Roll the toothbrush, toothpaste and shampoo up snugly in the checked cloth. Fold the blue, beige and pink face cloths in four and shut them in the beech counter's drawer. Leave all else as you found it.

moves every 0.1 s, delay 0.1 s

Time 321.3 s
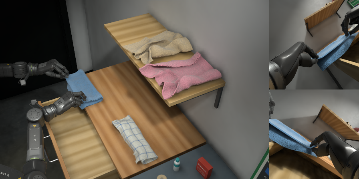C542 R433741499564562545550421536000t512546622i524552626m506564623r490543556l478542551e402740390 L408740544578562505438579496000t515462625i525450626m509448627r490457556l478458551e278726537

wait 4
R500498499t504512495i497491496m500496499r500500501l500500501 L500498500t502478491i496510496m497511494r500500501l500500501
R500497499t503500499i499500498m500499500r500498504l501498503 L501497500t501491496i498500499m498501497r500502504l501501504
R501497499t503487502i500510500m500501502r500498508l501497505 Lt500505499i499495499m499491499r500502508l501502506
R501497499t503483503i500512500m500502502r500498508l500498504 L501497499t500509499i500488499m498488499r500502508l501502506
R501497499t503482502i499513500l500499503 L500496499t500511500i500486499m498488499
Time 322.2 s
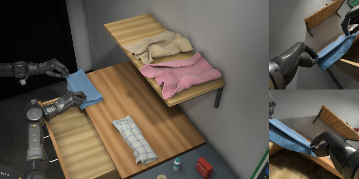C542 R433741499564562545550421536002t513543622i524555625m506564624r490541560l479540554e402740390 L408740545578562505438579496001t515461624i524447626m508445626r490459560l479459554e278725538

R500496499t500490501i499506500r500499503 Lt500507500i500490500m498494500r500501503l500501503
R499497499t500494500l501500502 L499497499i500497500
R498497498t499500500i500499500r500500501 L498497498m500501500r500500501
R496498496l501500502 L496497498t500499500
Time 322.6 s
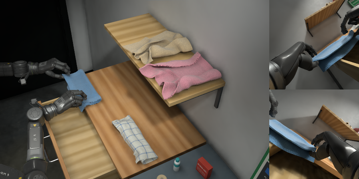C542 R433740499564562545550421536025t515526624i523566625m506566626r490540566l478539557e403740390 L408739545578562505438579496022t515471624i524435625m506435625r490460566l479461559e278725538

R495498495t500502500l500500502 L493498497
R493498494e501500497 L492497497
R492497493t500501500 L491497497
R492498492 L490497498
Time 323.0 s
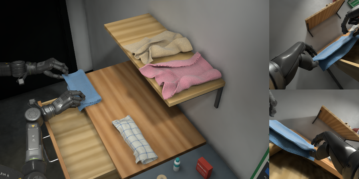C542 R431739497564562546550421536023t515528624i523565625m506566626r490540566l479539559e402740389 L405738544578562505438579496020t515471624i524436625m506436625r490460566l479461560e276724537

R491498492 L488497497
R490497491 L487497497
R490497490 L487497498
R491498492 L489497498
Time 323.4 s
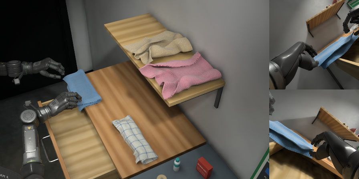C542 R427739494564562546550421536022t515528624i523565625m506566626r490540566l479539559e401741386 L401737544578562505438579496020t515470624i524436625m506436625r490460566l479461560e271723536

R493498494 L492498498
R497498496 L496499498
hold
hold
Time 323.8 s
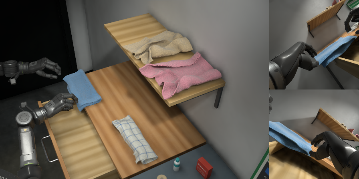C542 R424738492564562545550421536022t515528624i523565625m506566626r490540566l479539559e400742385 L397737543578562505438579496020t515470624i524436625m506436625r490460566l479461560e267722535

hold
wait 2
R500500500
hold
hold
